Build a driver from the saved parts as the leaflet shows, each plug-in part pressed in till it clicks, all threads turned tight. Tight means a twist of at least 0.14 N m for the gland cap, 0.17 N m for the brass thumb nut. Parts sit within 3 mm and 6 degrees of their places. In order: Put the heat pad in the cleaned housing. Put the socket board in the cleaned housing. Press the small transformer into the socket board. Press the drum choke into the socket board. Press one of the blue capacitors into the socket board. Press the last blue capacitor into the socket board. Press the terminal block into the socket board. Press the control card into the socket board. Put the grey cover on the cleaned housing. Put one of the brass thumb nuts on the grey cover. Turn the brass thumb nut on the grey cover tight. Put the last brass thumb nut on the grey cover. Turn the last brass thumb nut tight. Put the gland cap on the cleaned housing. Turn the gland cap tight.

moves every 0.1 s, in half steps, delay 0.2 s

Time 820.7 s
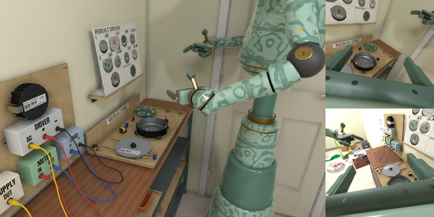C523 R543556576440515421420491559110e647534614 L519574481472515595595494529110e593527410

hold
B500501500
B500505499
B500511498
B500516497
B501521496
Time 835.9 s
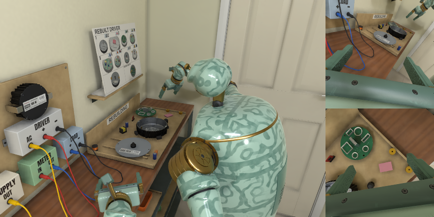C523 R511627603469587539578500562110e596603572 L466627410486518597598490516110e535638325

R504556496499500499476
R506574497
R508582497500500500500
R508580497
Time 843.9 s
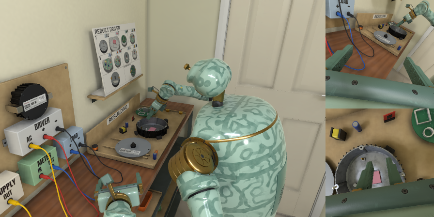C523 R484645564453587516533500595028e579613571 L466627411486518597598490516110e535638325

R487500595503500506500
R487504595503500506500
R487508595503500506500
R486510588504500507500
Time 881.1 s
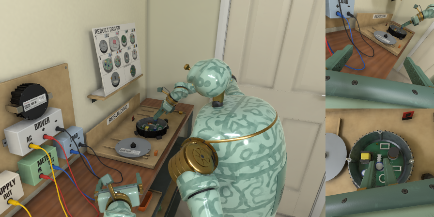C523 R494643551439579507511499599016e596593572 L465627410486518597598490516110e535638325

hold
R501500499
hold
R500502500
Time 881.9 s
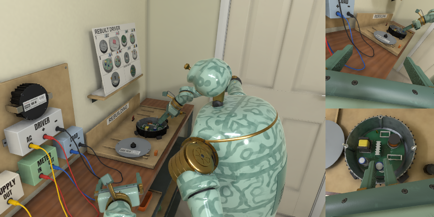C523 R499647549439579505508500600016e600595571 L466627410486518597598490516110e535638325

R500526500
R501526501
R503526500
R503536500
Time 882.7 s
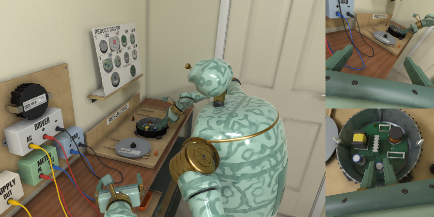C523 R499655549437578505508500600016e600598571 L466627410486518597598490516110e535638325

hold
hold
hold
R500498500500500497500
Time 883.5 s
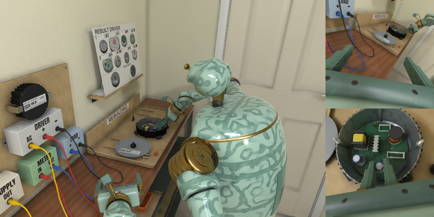C523 R499654549439579505508500600016e599598571 L465627410486518597598490516110e535638325

hold
R500500500
R500504500500500500510
R500504500500500500508
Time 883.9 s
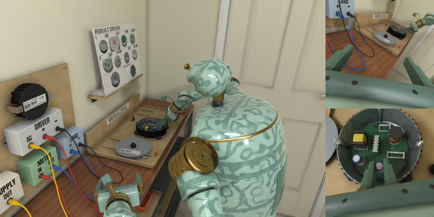C523 R499654549440580504508500600016e599597571 L466627410486518597598490516110e535638325

hold
hold
hold
hold
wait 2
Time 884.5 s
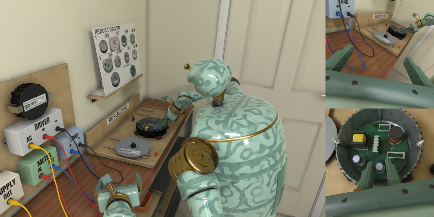C523 R499655549440580504508500600024e599598571 L466627410486518597598490516110e535638325

R501500501
hold
R503500500
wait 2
R500482500
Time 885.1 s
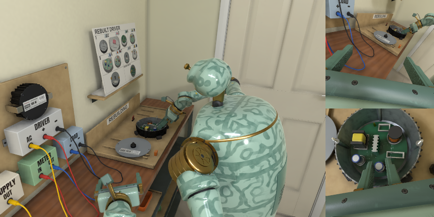C523 R499655550440580504508500600024e599598571 L466627410486518597598490516110e535638325

R500464494500498500500
R497450469500480500500
R491446443500460497504
R490462422500446494500
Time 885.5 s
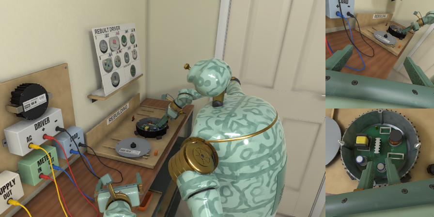C523 R499651549440580504507500600024e600597571 L466627410486518597598490516110e535638325

R490482411500440494500e460478506
R490498411501438496500
R491508412503436494500
R493514414503436494500
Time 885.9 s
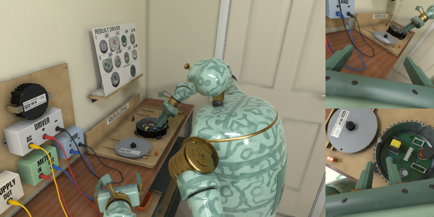C523 R497643531446582480466500594028e594593572 L466627410486518597598490516110e536638325

R494518415503438494500
R496520414504438496500
R496520414504438496500e411492490
R497520412506440497500
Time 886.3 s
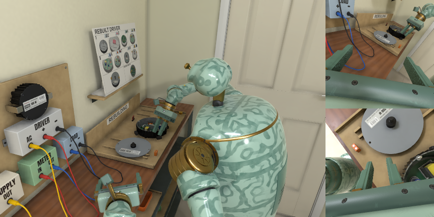C523 R496646515461584462430500572028e580591572 L465627410486518597598490516110e536637325

R499520414504446499500
R500516432503460500500
R500510455501476499500
R500504477500488500500
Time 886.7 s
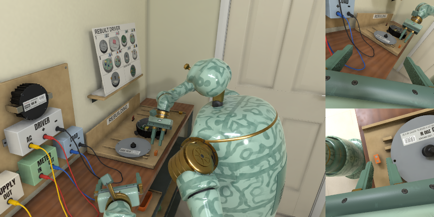C523 R496651494484586452405500531028e560590568 L465627410486518597598490516110e535638325

R501500493
hold
hold
R499512501500502500500
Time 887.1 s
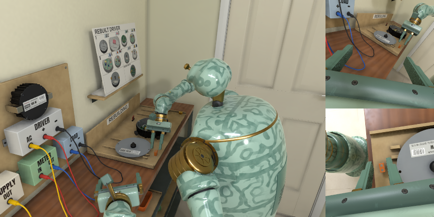C523 R496652490488587451403500523028e553590566 L465627410486518597598490516110e535638325

R497526503
R500530503
R501528501
R500516500
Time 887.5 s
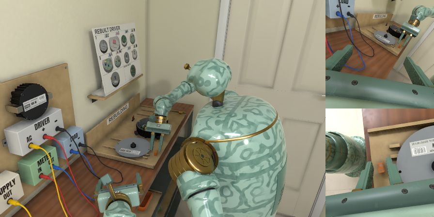C523 R495655490488586451403500524028e553592566 L465627410486518597598490516110e535638325

hold
hold
R501500501503502500472
hold
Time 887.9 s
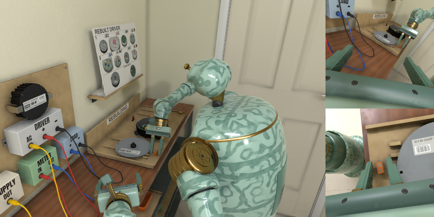C523 R495658490488586451403500524028e553594566 L465627410486518597598490516110e535638325

R500498500500500500500
hold
hold
R501500499
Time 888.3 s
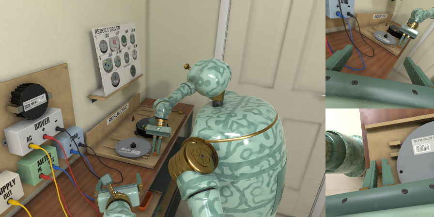C523 R495658491488587452403500525011e553594566 L465627410486518597598490516110e535638325

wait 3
R499486507
R499472518
R496462544
R493458569497502500500
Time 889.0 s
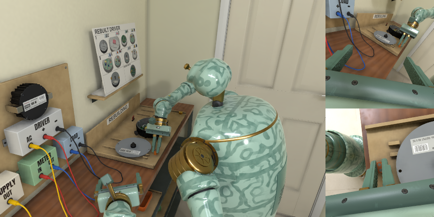C523 R495657491488587452403500525011e553593566 L465627410486518597598490516110e535638325

R490458586497504500500
R489456593499504501500
R489456593500504500500e534482506
R486462593500504500500e525482503
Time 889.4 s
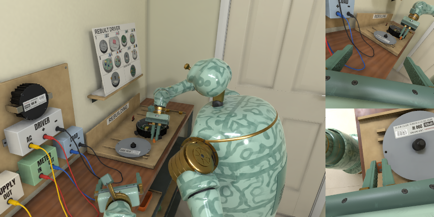C523 R493648507486586451404500527011e562591569 L466627411486518597598490516110e535638325

R479472595500504500500e511486500
R473482598501504499500
R470496598501506499500
R466510596503506500500
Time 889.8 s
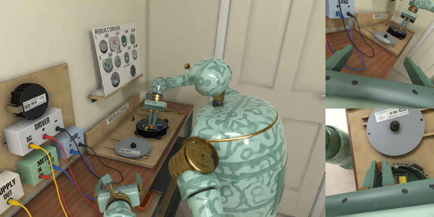C523 R489640528485586451404500529011e568587570 L466627410486518597598490516110e536638325

R465524589504506499500
R468528581
R475526559503502500500
R483518537503502500500
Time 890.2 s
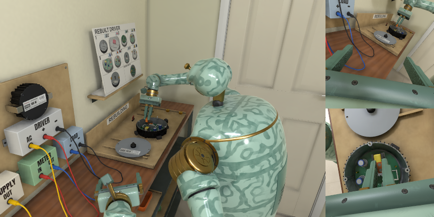C523 R481643548484586452406500533011e563588569 L466627410486518597598490516110e536637325

R492510517
hold
hold
hold
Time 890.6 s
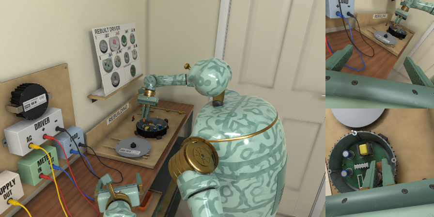C523 R478646555483587453406500534011e558590568 L465627410486518597598490516110e536637325

R501516501500504500500
R501534504501508499500
R501538504
R501534501
R500528500
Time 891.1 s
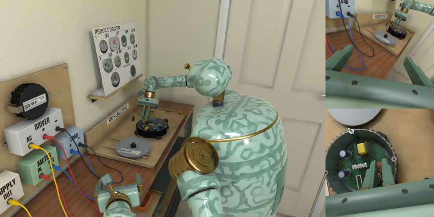C523 R478650556482587454407500537011e558592568 L466627410486518597598490516110e536637325

R500526500
R500528500
R501536501
R501538501
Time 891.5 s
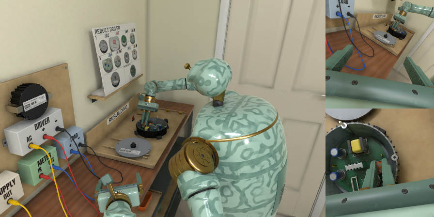C523 R478655556482587454407500537011e558595568 L466627410486518597598490516110e536637325

R501536501
R501526501
R501514501
R501502501
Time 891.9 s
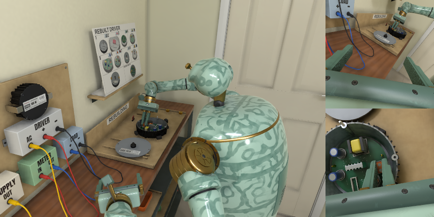C523 R478655556481587454407499537011e558595568 L466627410486518597598490516110e536637325

R500492500
R500490500
R501490499
hold
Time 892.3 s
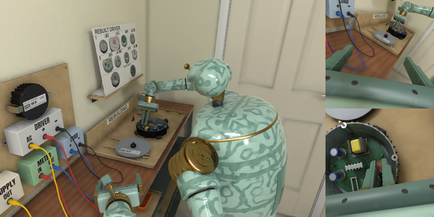C523 R478655556482587454407500537011e558595568 L465627410486518597598490516110e536638325

hold
hold
R500502500
R501508499500502500510
R501506499499502499507
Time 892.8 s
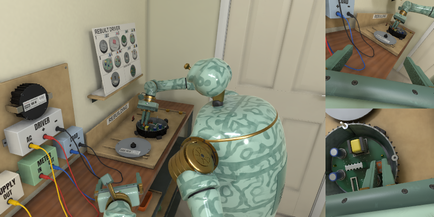C523 R478654556482587455407500537011e558594568 L465627411486518597598490516110e535638325

R503500500499500499500
hold
hold
R500500500
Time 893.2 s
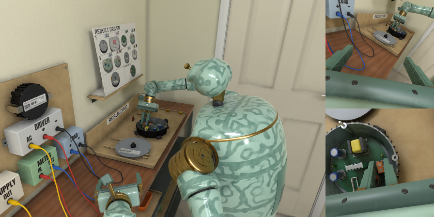C523 R478655556482587455408501538018e558595568 L466627410486518597598490516110e536637325

hold
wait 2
R501482499
R506464497503502500500
R525452489518514493500e531454506
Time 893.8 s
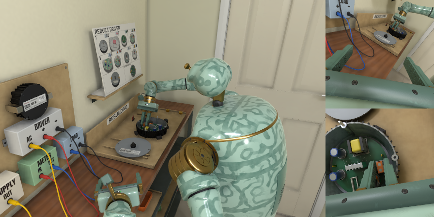C523 R478655556482587454407501538018e558595568 L465627410486518597598490516110e536637325

R549448479534528483500e547434504
R569450479538538476500e551432500
R575460487537544475530
R564480518533548473500
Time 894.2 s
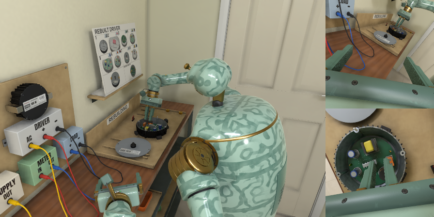C523 R485645553484595472414500550018e564586569 L465627410486518597598490516110e535638325

R541494549525552475500
R497508568517556477500
R458518574508560483500
R432522568503562494500
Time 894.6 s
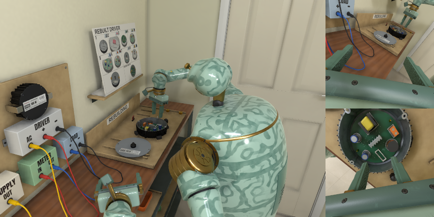C523 R496641559497600498438500578048e570576568 L466627410486518597598490516110e536637325

R421522562499562507500
R419522555497558520500
R418520548497556528500
R415518542500552534500
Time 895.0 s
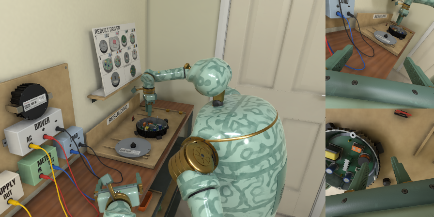C523 R481646573498600499479500598048e555579565 L465627410486518597598490516110e536637325

R418516537503546537500
R434512527504536533500
R452508517503524525500
R475506508503512514500
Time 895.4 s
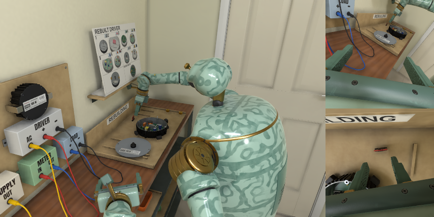C523 R464649581475597504515500599048e548587563 L465627410486518597598490516110e536637325

R492502503503504506500
R499500499
hold
R500502500
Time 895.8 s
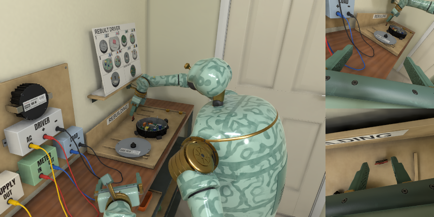C523 R459650583467594508523500597048e547590563 L465627410486518597598490516110e536637325

R501510501
R500518503
R500528503
R500532500
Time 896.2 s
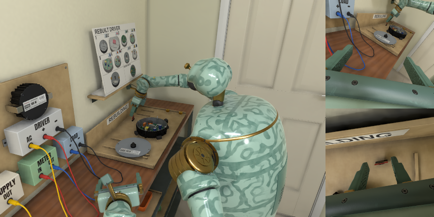C523 R459652583467594508523500597048e547591563 L465627410486518597598490516110e536637325

R500528500
R500520500
R500510500
R503504500
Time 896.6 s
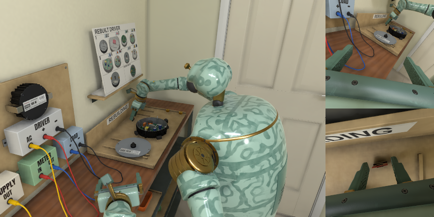C523 R459658583467594508523500597048e547594563 L465627410486518597598490516110e536637325

hold
R501500499500500500471
hold
R500498500
